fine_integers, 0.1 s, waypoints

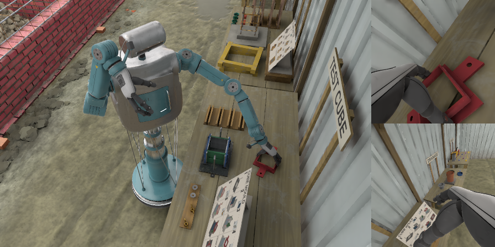R 513 -116 748, 24 72 -65, 85 -48 -21, 96, tips 15 -12 123, 21 106 124, 4 106 125. L 553 528 20, 0 6 -100, -84 -54 -3, 96, tips 15 16 121, 21 -110 122, 4 -107 125. Base. Camera 1245 -319 1421, -62 28 -73, 43 90 -2
51320,-11559,74791,-21494,-11159,-8068,9600,1502,-1201,12308,2122,10563,12425,404,10632,12533,55315,52772,1952,-27087,14885,391,9600,1495,1560,12115,2111,-11011,12214,412,-10722,12467,0,0,0

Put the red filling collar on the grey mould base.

51399,-11498,74771,-21508,-11139,-8057,9600,1500,-1198,12309,2123,10560,12426,403,10630,12534,55298,52766,2552,-27188,14860,482,9469,1512,848,12305,2138,-10150,12489,407,-10649,12492,-38,57,-4
